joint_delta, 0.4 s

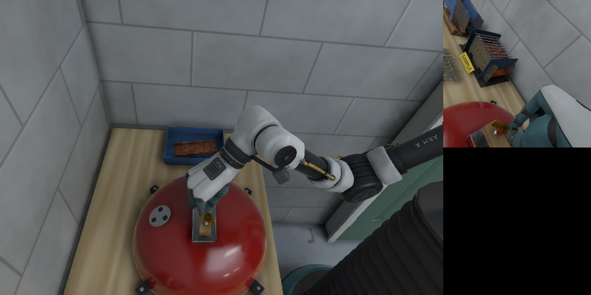R joints 35 7 94 21 -87 -16, 601 -224 239, 10 5 -99, 93 36 11, 0, tips 15 37 124, 17 51 125, 6 45 63, -11 43 56, -22 42 51. Torso joints 433. Base. Camera 701 80 808, -24 -62 -74, -96 24 11

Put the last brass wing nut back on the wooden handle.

R503501477505514496500t501510497i502488495m500499500r500500500l500500500 B500500500
